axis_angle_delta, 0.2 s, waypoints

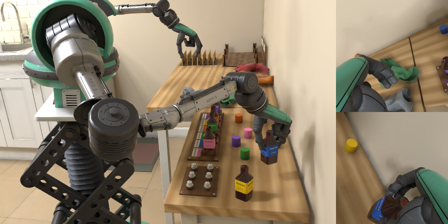R 526 -269 107, 0 1 -100, 96 28 0, 29, tips 16 25 124, 24 69 125, 7 69 125, -10 42 57, -22 41 51. L 407 329 251, -1 -1 -100, -100 0 1, 43, tips 15 -18 125, 24 -76 126, 7 -76 125, -10 -40 66, -21 -39 60. Camera 199 -1050 524, 7 93 -35, 99 -10 -7

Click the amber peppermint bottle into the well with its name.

right position: -2.0 4.2 4.2; rotation: 0.00 0.00 -1.00 6.5; gripper: 1.6; thumb: 0.3 3.4 -1.3; index: -0.3 -1.9 -0.6; middle: -0.1 -1.7 -0.7; ring: 0.0 0.2 -0.1; little: 0.1 -0.1 0.1
left position: 0.0 0.0 0.0; rotation: 0.12 0.09 -0.99 0.3; gripper: 4.3; thumb: 0.0 0.0 0.0; index: 0.0 0.0 0.0; middle: 0.0 -0.1 0.0; little: 0.0 0.0 0.0
